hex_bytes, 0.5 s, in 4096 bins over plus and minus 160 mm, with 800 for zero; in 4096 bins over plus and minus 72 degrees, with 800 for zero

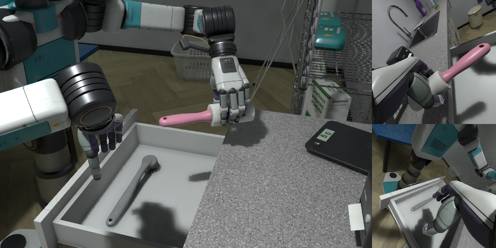R -175 427 579, 0 100 1, -15 -1 99, 70, tips 15 5 122, 21 90 122, 4 90 123, -12 90 120, -28 90 104. L 84 434 771, 0 100 0, -22 0 97, 48, tips 15 -14 122, 20 -77 123, 3 -76 123, -12 -77 120, -28 -74 107. Camera 1433, 0 51 86, 100 1 0

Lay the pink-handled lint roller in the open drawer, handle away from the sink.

99B2ED7AD805803A273F8800800800800800800800800800800800800800800800A2C796800801800BAFA5C8008008008008008008008008007EE80880380880C7FE
